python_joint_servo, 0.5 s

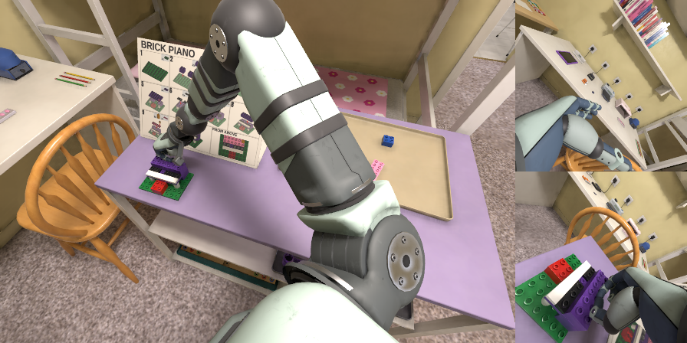R joints 129 11 -2 97 -16 1 -31, 580 -211 50, 2 0 -100, 91 41 2, 0, tips 14 33 88, 17 42 89, 6 36 57, -9 35 50. L joints 150 39 -21 142 -67 50 17, 498 261 259, 78 -62 9, -61 -73 31, 81, tips 13 10 103, 18 -89 104, 3 -89 105, -11 -90 102. Torso joints 625. Base. Head -47 53. Camera 99 -53 590, 41 -44 -80, -74 -68 0
right.servo_j([2.246, 0.194, -0.043, 1.689, -0.276, 0.016, -0.550])
right.gripper.move(0.000)
right.move_thumb(0.014, 0.033, 0.088)
right.move_index(0.017, 0.042, 0.089)
right.move_middle(0.006, 0.036, 0.057)
right.move_ring(-0.009, 0.035, 0.050)
left.servo_j([2.617, 0.675, -0.361, 2.470, -1.167, 0.865, 0.296])
left.gripper.move(0.081)
left.move_thumb(0.013, 0.010, 0.103)
left.move_index(0.018, -0.089, 0.104)
left.move_middle(0.003, -0.089, 0.105)
left.move_ring(-0.011, -0.090, 0.102)
torso.move(0.625)
base.move(0.000, 0.000, 0.000)
head.move(-0.827, 0.928)

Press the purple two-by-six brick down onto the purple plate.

right.servo_j([2.259, 0.191, -0.044, 1.694, -0.271, -0.007, -0.543])
right.move_thumb(0.016, 0.039, 0.087)
right.move_index(0.018, 0.037, 0.088)
right.move_middle(0.006, 0.037, 0.054)
right.move_ring(-0.009, 0.036, 0.048)
left.servo_j([2.620, 0.665, -0.362, 2.467, -1.159, 0.868, 0.314])
torso.move(0.623)
head.move(-0.825, 0.928)
